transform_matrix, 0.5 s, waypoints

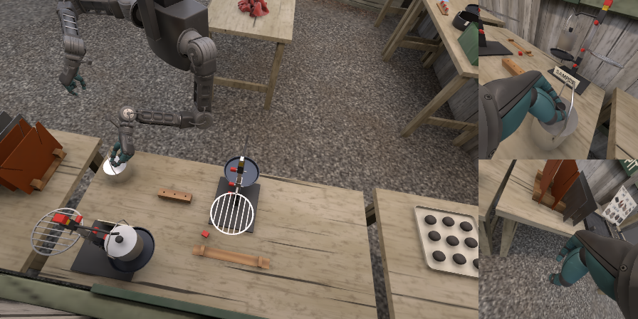R 463 -216 166, -12 -11 -99, 99 5 -12, 19, tips 15 23 124, 15 70 126, 6 43 74, -10 40 66. L 583 225 107, 79 -6 -61, -8 -100 0, 7, tips 16 -30 124, 16 -61 125, 7 -45 63, -10 -43 56. Base. Camera 686 970 1063, -44 -31 -84, -66 75 7
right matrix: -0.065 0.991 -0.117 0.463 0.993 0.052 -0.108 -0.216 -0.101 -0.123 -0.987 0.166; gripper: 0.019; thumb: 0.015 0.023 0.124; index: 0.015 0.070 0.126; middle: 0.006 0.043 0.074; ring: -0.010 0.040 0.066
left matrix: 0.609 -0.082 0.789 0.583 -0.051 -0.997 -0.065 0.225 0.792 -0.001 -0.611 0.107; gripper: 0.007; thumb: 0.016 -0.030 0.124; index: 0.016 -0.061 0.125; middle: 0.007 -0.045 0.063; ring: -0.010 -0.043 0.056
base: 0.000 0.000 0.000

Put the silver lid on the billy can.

right matrix: -0.065 0.991 -0.117 0.463 0.993 0.052 -0.108 -0.217 -0.101 -0.123 -0.987 0.166; ring: -0.010 0.040 0.065
left matrix: 0.609 -0.082 0.789 0.583 -0.050 -0.997 -0.065 0.225 0.791 0.000 -0.611 0.107; gripper: 0.011; thumb: 0.016 -0.027 0.124; index: 0.016 -0.064 0.126
